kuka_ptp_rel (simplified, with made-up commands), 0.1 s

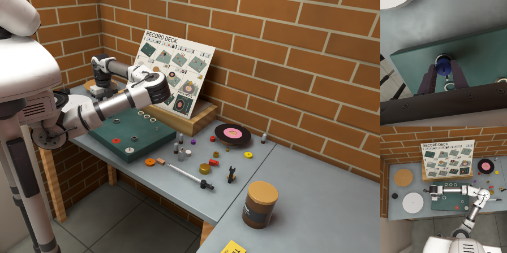R joints 27 108 -83 124 -71 86 1, 544 235 87, 0 -1 -100, 99 11 0, 29. Torso joints 623. Base. Camera 35 -829 719, 60 60 -52, 74 -67 8

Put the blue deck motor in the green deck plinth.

PTP_REL {A1 0.03, A2 -0.21, A3 -0.39, A4 0.21, A5 -0.42, A6 -0.27, A7 0.09}
GRIP(0.0)
